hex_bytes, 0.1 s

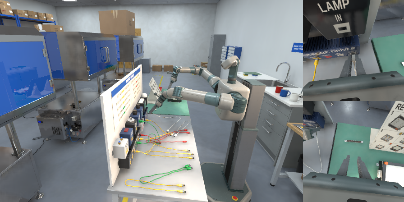R 202 565 1878, -34 94 4, 13 0 99, 30. L -12 734 1608, -60 79 7, 12 1 99, 15. Base. Camera 1623, 0 35 94, 100 0 0

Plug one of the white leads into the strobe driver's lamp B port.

800800800800800800C33819800814800800800FFF800800800
